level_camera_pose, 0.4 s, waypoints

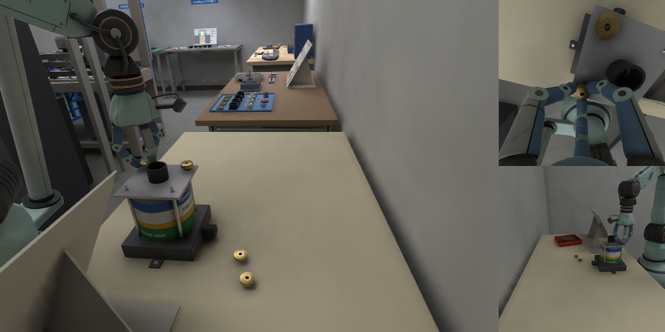R -237 264 540, -1 100 0, -34 0 -94, 19, tips 0 -17 145, 15 8 146, -15 9 145. Base. Camera 431, -2 47 88, 100 5 0
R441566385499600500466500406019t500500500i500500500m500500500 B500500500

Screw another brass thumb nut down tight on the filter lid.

R441566385500600500423500436004t500521488i472486481m524484483
